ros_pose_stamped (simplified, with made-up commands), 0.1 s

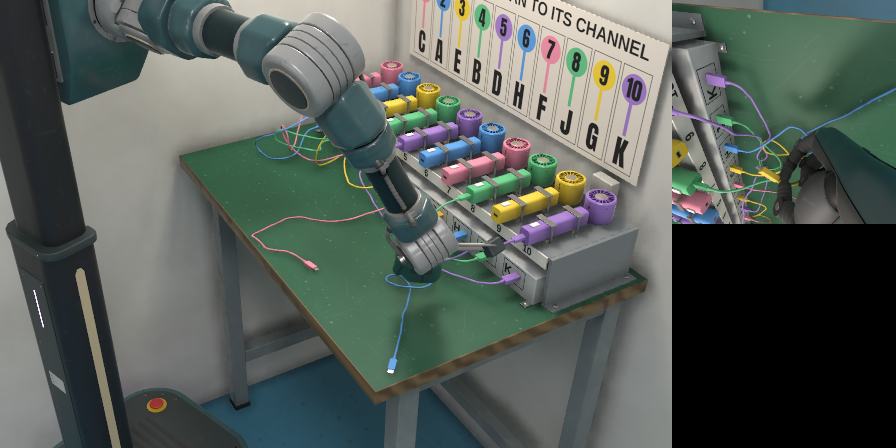R 302 -509 116, 80 60 -7, -6 -4 -100, 0, tips 17 41 107, 20 54 109, 7 45 63, -10 43 56, -22 42 51. Base. Camera -665 -1125 892, 64 54 -55, 65 -76 0
pose: {position: {x: 0.3024, y: -0.5091, z: 0.1164}, orientation: {x: -0.653, y: 0.327, z: -0.305, w: 0.611}}
gripper: {position: 0.0000}
thumb: {thumb_x: 0.0166, thumb_y: 0.0408, thumb_z: 0.1069}
index: {index_x: 0.0198, index_y: 0.0541, index_z: 0.1091}
middle: {middle_x: 0.0069, middle_y: 0.0453, middle_z: 0.0626}
ring: {ring_x: -0.0105, ring_y: 0.0429, ring_z: 0.0558}
little: {little_x: -0.0223, little_y: 0.0421, little_z: 0.0509}
base: {forward: 0.0000, left: 0.0000, turn_left: 0.000}

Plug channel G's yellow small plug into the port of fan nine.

pose: {position: {x: 0.3198, y: -0.5132, z: 0.1198}, orientation: {x: -0.631, y: 0.248, z: -0.247, w: 0.693}}
thumb: {thumb_x: 0.0206, thumb_y: 0.0608, thumb_z: 0.0929}
index: {index_x: 0.0232, index_y: 0.0346, index_z: 0.0941}
middle: {middle_x: 0.0069, middle_y: 0.0453, middle_z: 0.0627}
ring: {ring_x: -0.0106, ring_y: 0.0428, ring_z: 0.0554}
little: {little_x: -0.0216, little_y: 0.0421, little_z: 0.0507}
base: {forward: 0.0001, left: -0.0001, turn_left: 0.000}
